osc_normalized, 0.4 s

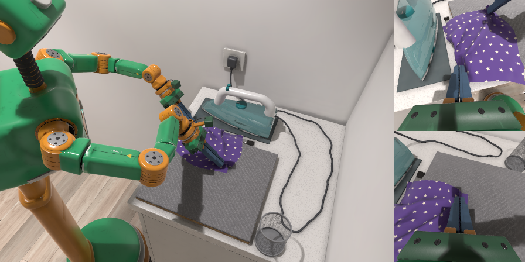R 492 -192 42, 54 -38 -75, -57 -82 0, 2. L 481 27 15, 43 -59 -68, -81 -58 -1, 2. Camera 200 -731 853, 25 63 -74, 93 -37 0

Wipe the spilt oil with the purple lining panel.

[-0.018, 0.027, 0.011, -0.006, -0.004, 0.005, 1.00, 0.085, -0.101, 0.008, -0.005, -0.003, 0.005, 1.00]
